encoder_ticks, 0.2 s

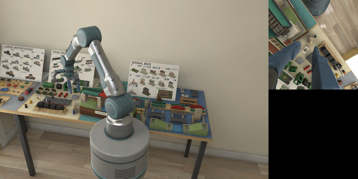R joints -29 36 100 -1 45 17, 523 266 184, -1 -2 -100, -20 98 -1, 39. Torso joints 248. Base. Camera -990 197 1102, 83 -22 -52, -23 -97 5
1723,2460,3183,2039,2558,2246,39,248,0,0,2048

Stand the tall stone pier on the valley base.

1717,2507,3187,2046,2500,2247,39,248,0,0,2048
